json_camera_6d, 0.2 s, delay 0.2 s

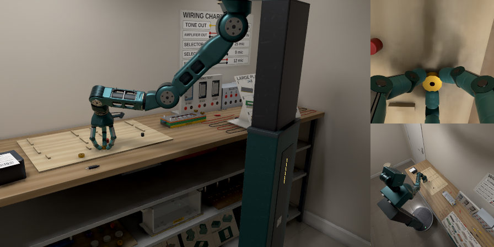R -347 94 1305, -2 96 29, 18 29 -94, 21, tips 0 -18 154, 16 9 154, -17 10 153. Base. Camera 503, 2 -96 -29
{"arm": {"position": [-0.347, 0.094, 1.305], "rotation": [0.984, -0.038, 0.176, 0.179, 0.292, -0.939], "gripper": 0.021, "thumb": [0.000, -0.018, 0.154], "index": [0.016, 0.009, 0.154], "middle": [-0.017, 0.010, 0.153]}, "base": [0.000, 0.000, 0.000]}

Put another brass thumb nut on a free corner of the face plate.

{"arm": {"position": [-0.347, 0.094, 1.305], "rotation": [0.984, -0.039, 0.176, 0.179, 0.292, -0.939], "gripper": 0.004, "thumb": [0.000, -0.008, 0.149], "index": [0.005, 0.003, 0.147], "middle": [-0.004, 0.002, 0.146]}, "base": [0.000, 0.000, 0.000]}
